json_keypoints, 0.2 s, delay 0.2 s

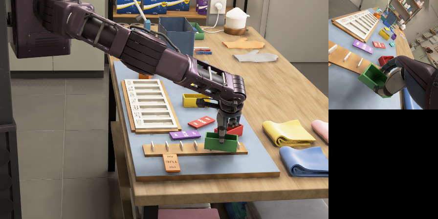R 466 -368 93, 0 0 -100, 51 86 0, 35, tips 13 14 104, 20 62 105, 5 62 105, -8 34 47, -18 35 43. Base. Camera -248 -1547 773, 38 83 -41, 92 -39 5
{"arm": {"points": [466.3, -367.5, 212.9, 452.3, -391.6, 93.0, 480.3, -344.2, 92.8], "thumb": [12.8, 14.4, 104.5], "index": [19.6, 62.0, 105.3], "middle": [5.2, 62.2, 105.3], "ring": [-7.9, 34.3, 47.5], "little": [-18.1, 34.6, 42.9]}, "base": [0.0, 0.0, 0.000]}

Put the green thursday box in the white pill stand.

{"arm": {"points": [455.4, -275.1, 229.8, 446.0, -292.5, 109.7, 464.3, -256.4, 109.9], "thumb": [13.8, 30.2, 101.5], "index": [19.1, 53.5, 104.4], "middle": [4.7, 54.2, 103.1], "ring": [-8.9, 35.3, 47.5], "little": [-17.8, 34.7, 42.7]}}
